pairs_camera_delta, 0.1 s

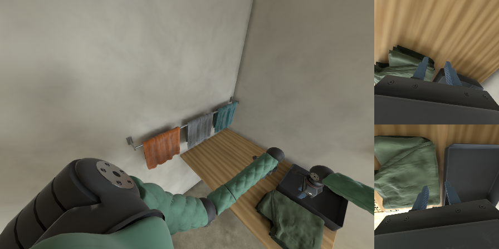R 671 404 738, 8 77 63, 62 -53 57, 41. L 516 335 842, 7 77 63, 62 -53 58, 41. Base. Head 43 34. Camera 1710, -1 -82 -57

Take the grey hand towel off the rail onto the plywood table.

R: position x=+0 y=+0 z=+1 rotation rx=+0.0 ry=+0.0 rz=-0.1 | L: position x=+0 y=+0 z=+1 rotation rx=+0.0 ry=+0.0 rz=-0.1 | base forward=+11 left=+6 turn_left=+5.9 | head pan=-0.1 tilt=+0.1
